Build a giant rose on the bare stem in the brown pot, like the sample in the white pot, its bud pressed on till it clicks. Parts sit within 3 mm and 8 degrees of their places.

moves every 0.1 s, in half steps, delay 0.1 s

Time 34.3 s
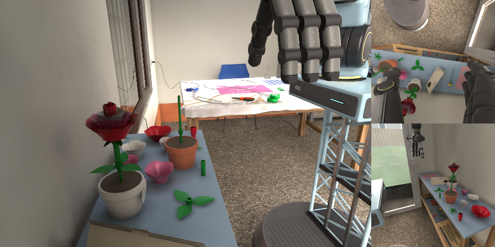C520 R544515354501600500515500401152t500408676i530590678m500590678r470590678e609400438

hold
Ri500503499r500503499
Ri500513494r500513494
Ri500520490r500520490
Ri500528483r500528483
Ri500521485r500521485
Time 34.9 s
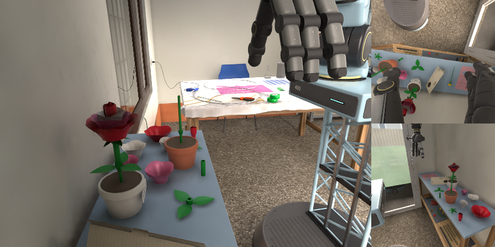C520 R544515354501600500515500401152t500408676i530606671m500590678r470606671e609400438

Ri500511491r500511491
Ri500505496r500505496
hold
Ri500507494r500507494
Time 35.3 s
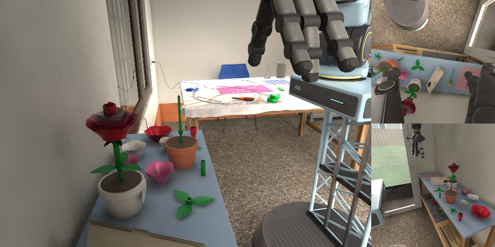C520 R544515354501600500515500401152t500407676i530620661m500590678r470620661e609400438

R495512505500494500500t500504500m500497500
R486530511500486500500t500507500m500493500
R475550517500478500500t500510500m500490500
R469562520500472500500t500510500m500490500
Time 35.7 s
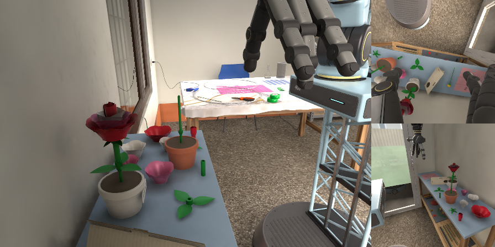C520 R541521356501600500524500403145t500414676i530625657m500583679r470625657e606401437

R467568521498470498500t500510499m500490499
R465568521498470498500t500508499m500490499
R466568523498470500500t500507500m500490500
R466566523498468502500t500506500m500490500
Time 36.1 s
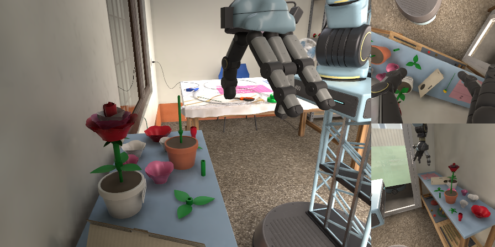C520 R535534360502600500543499410124t500424676i530625657m500571678r470625657e600403435

R468566523498468500500t500507500m500489500
R468568523500470500500t500507500m500488500
R466568523500470500500t500508499m500488500
R466568523498470500500t500508499m500489500
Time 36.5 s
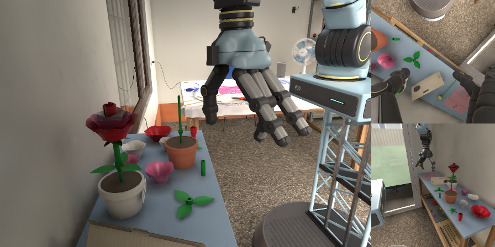C520 R528548365502600500562498422103t500431676i530625657m500558678r470625657e590407433

R466568523498470500500t500509500m500489497
R466568523498470500500t500509500m500489492
R466566523498468500500t500509500m500489487
R466566523498468500500t500510500m500490485
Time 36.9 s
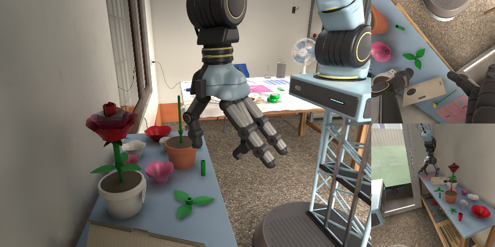C520 R520562369503600499578497438078t500441676i530625657m500543673r470625657e579413432

R466566523498472500500t500509499m500490490
R466568523498476500500t500510495m500490495e450536495
R464566525500484500500t500511490m500489499
R466566525t500511486m500495500
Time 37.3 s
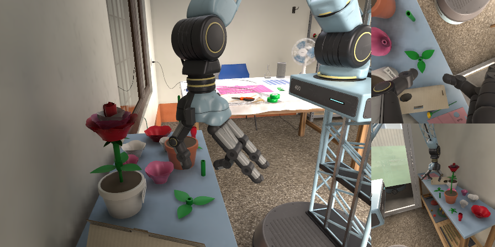C520 R512578375504600499590496456050t500455671i530625657m500528660r470625657e565423432

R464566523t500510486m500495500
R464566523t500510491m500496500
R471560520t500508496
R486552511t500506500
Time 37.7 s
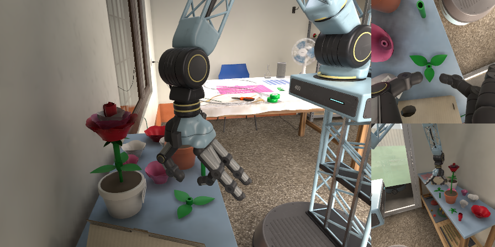C520 R505592380504600499590496456031t500468657i530625657m500523660r470625657e555432431

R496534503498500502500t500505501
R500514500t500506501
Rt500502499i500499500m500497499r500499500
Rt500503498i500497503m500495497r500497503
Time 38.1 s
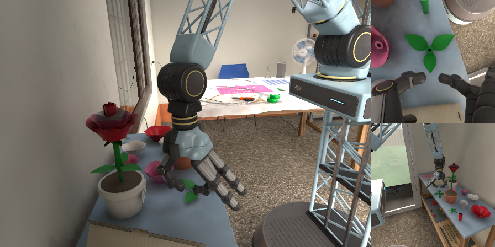C520 R504597380503600498590496456025t500473658i530624658m500521660r470624658e553435430

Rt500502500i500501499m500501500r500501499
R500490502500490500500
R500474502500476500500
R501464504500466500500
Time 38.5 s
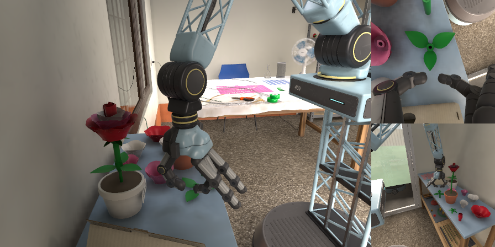C520 R505595380503600498592496460023t500475658i530624657m500521660r470624657e553434430

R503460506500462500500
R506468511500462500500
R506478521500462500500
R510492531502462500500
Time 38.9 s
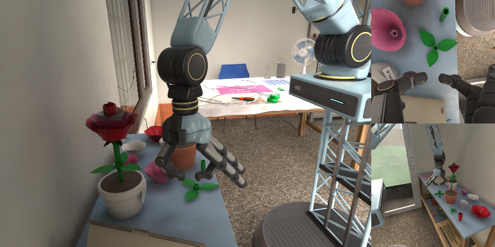C520 R505588382503600499599497487024t500475658i530625657m500522660r470625657e554430436

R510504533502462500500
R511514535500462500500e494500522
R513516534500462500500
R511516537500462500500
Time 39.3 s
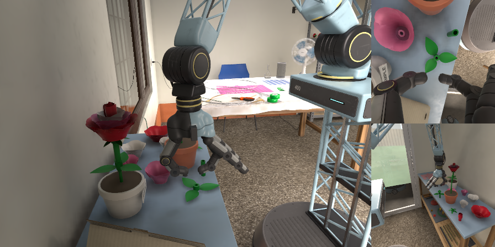C520 R507589389503600500599497515023t500475658i530625657m500522660r470625657e554429442

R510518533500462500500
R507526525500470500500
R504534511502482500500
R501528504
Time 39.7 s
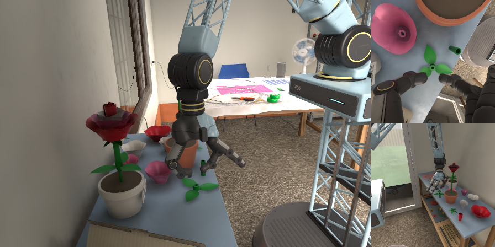C520 R509594395503600501592497539024t500475658i530625657m500522660r470625657e551430447

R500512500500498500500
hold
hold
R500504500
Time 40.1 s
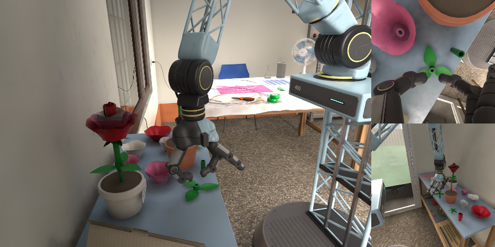C520 R509596395503600501591497541024t500475658i530625657m500522660r470625657e550432446

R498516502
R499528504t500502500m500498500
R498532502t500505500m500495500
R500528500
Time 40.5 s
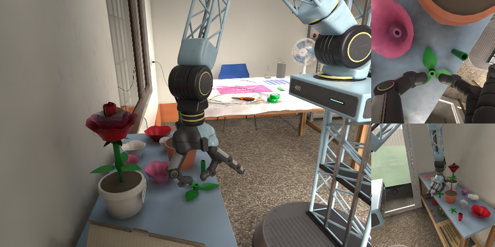C520 R509601395503600501591496541020t500477658i530625657m500520660r470625657e547435445

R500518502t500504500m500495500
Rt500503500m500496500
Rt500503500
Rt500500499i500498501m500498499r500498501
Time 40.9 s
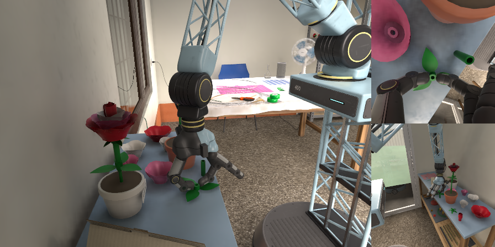C520 R509603395503600501591497541012t500480658i530625657m500516660r470625657e546436444

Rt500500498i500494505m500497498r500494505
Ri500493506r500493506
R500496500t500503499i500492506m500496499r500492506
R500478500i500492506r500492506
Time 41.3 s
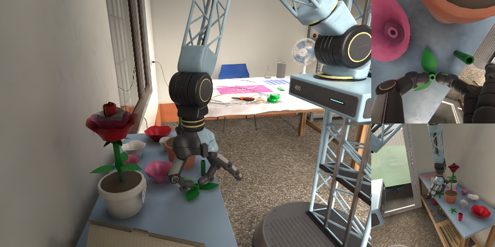C520 R509604395503600501591497541012t500480657i530619662m500515659r470619662e546436444

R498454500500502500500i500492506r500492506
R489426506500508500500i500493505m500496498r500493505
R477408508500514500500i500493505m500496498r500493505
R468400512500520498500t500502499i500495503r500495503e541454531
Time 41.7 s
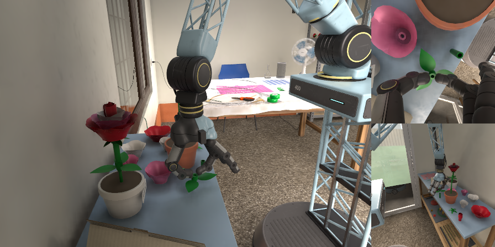C520 R507589396503600501593497536009t500481658i530609669m500514660r470609669e552429449

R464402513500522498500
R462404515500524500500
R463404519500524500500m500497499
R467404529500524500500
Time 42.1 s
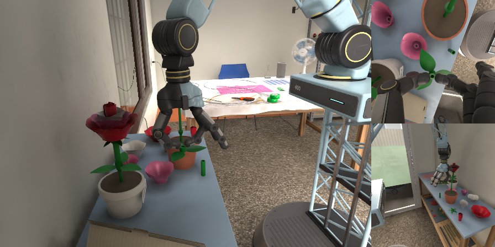C520 R499569399503600500598497519009t500481658i530606671m500514660r470606671e561420455

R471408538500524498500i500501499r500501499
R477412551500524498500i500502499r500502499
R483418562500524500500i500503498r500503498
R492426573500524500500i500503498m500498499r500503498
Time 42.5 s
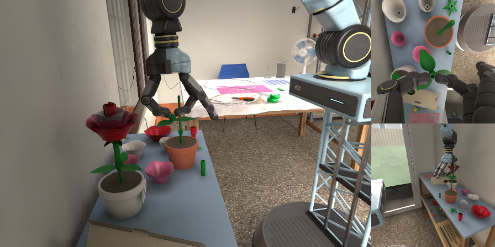C520 R494552408504600500600496504009t500481658i530607670m500514660r470607670e568415460

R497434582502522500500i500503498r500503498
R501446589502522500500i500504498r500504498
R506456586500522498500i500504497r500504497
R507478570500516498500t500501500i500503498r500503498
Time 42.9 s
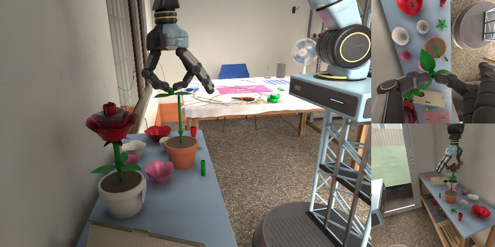C520 R494539425503600499599497487009t500482658i530612667m500514660r470612667e579408467

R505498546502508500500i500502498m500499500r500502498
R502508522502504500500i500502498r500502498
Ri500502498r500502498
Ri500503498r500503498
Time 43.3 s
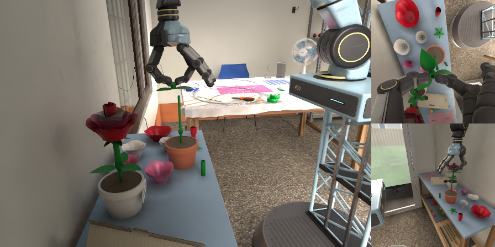C520 R495538433503600499598496481009t500482658i530614665m500514660r470614665e583405470

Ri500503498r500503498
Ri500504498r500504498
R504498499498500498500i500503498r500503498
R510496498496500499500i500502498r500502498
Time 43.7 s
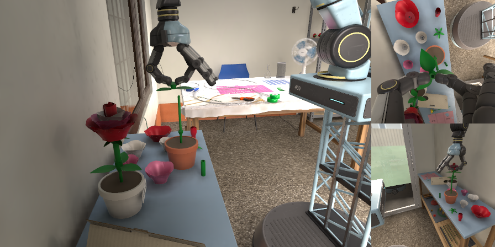C520 R495538433504600499598496481009t500482658i530619662m500514660r470619662e583405470

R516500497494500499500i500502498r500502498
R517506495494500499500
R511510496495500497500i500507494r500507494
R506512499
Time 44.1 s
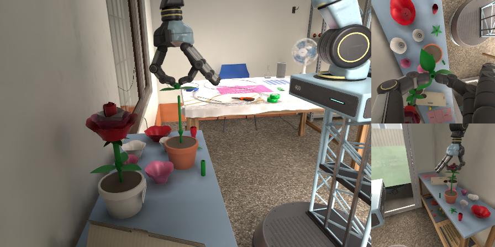C520 R498539432505600495598494481009t500482658i530618663m500514660r470618663e584405471

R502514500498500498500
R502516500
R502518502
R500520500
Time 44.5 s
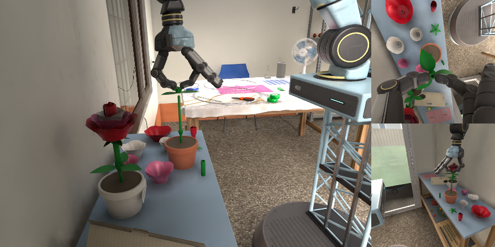C520 R498542432506600494598493481009t500482658i530620661m500514660r470620661e583405472

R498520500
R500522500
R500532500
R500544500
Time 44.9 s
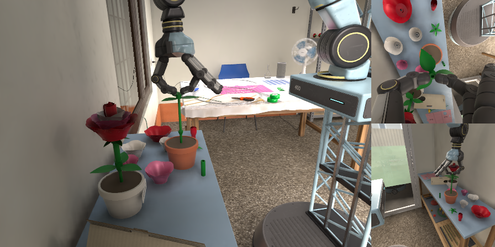C520 R498547432506600494598493481009t500482658i530620661m500514660r470620661e579407472

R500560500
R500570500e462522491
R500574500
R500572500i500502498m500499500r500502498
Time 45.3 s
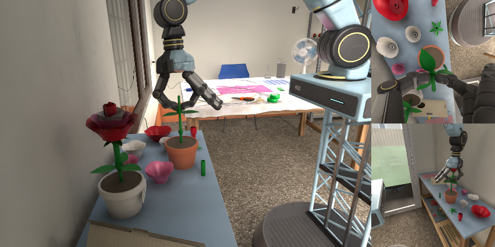C520 R498559432506600494598493481009t500482658i530620661m500514660r470620661e573411471

R500560500i500501499m500499500r500501499
R500544500t500499500i500501500m500501500r500501500
R500524500
R500510502500500502500t500498500m500501500
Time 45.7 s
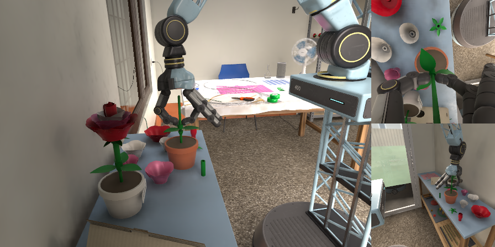C520 R498571432506600494598493481009t500482658i530619662m500514661r470619662e565416470

Rt500496500i500503498m500505500r500503498
Rt500493500i500504497m500508500r500504497
hold
Rt500497500i500502498r500502498
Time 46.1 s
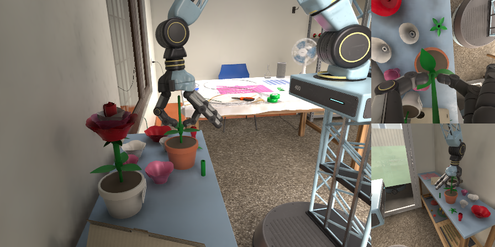C520 R498572432505600494598494481020t500477658i530623658m500520661r470623658e565416470

hold
R500496500
R500476500i500503497r500503497
R500452500t500501500m500499499
